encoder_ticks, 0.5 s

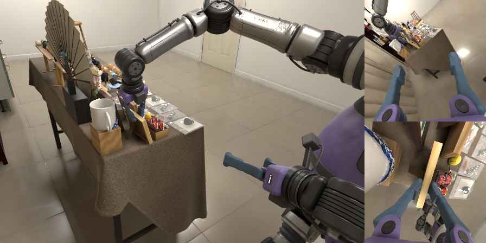R joints -56 117 25 72 103 -74 -96, 441 -643 105, -18 -21 -96, -98 -7 20, 14. L joints 64 12 -80 91 113 -34 108, 399 -192 178, -20 -93 -31, -90 30 -32, 100. Torso joints 180. Camera 789 49 511, -55 -68 -48, -80 60 5
1405,3377,2336,2867,3217,1211,955,14,2776,2181,1140,3080,3336,1656,3282,100,180

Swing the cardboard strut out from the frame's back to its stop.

1404,3377,2336,2869,3216,1214,957,29,2776,2181,1140,3081,3336,1656,3282,100,180
